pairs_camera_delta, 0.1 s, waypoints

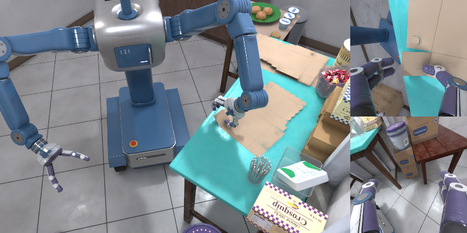R -398 220 1035, 75 66 7, -62 74 -27, 126, tips 0 -75 146, 12 74 147, -12 74 147. L 194 -7 1129, -33 22 92, 57 82 1, 54, tips 0 35 134, 12 -36 137, -12 -36 137. Camera 1618, -2 -62 -78

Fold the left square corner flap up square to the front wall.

R: position x=+1 y=+1 z=+0 rotation rx=-0.1 ry=-0.1 rz=-0.1 | L: position x=+1 y=+2 z=+1 rotation rx=+0.3 ry=-0.1 rz=+0.5 grip=+3 thumb thumb_x=+0 thumb_y=+1 thumb_z=+0 index index_x=+0 index_y=-1 index_z=+0 middle middle_x=+0 middle_y=-1 middle_z=+0
